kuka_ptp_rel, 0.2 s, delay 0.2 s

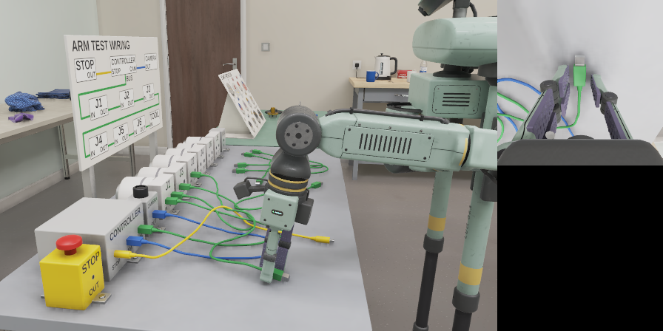R joints -111 102 81 106 -106 -86 -168, 525 390 24, 16 -3 -99, 15 99 0, 30. Torso joints 578. Base. Camera 462 1048 398, 15 -95 -28, -99 -15 0

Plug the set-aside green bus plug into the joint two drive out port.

PTP_REL {A1 0.01, A2 -0.03, A3 0.01, A4 -0.08, A5 0.01, A6 0.00, A7 0.04}
GRIP(0.0)
